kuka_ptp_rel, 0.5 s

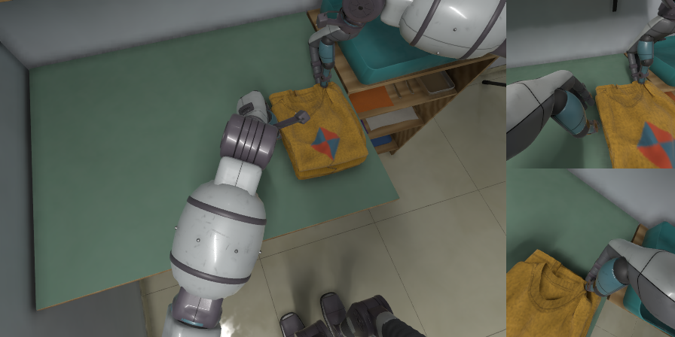R joints 65 35 -68 84 58 -77 47, 692 -132 62, -47 8 -88, 88 1 -47, 0, tips 19 48 154, 25 64 155, 5 59 154. L joints 21 26 -29 114 21 -67 52, 598 56 75, 1 -43 -90, -100 -9 3, 37, tips 21 -29 153, 30 -87 154, 6 -87 155. Torso joints 553. Base. Camera 259 241 721, 35 -15 -93, -34 -94 2

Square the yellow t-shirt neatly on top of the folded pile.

R: PTP_REL {A1 0.29, A2 -1.26, A3 -0.03, A4 -0.68, A5 -0.34, A6 -0.40, A7 0.44}
L: GRIP(37.7)
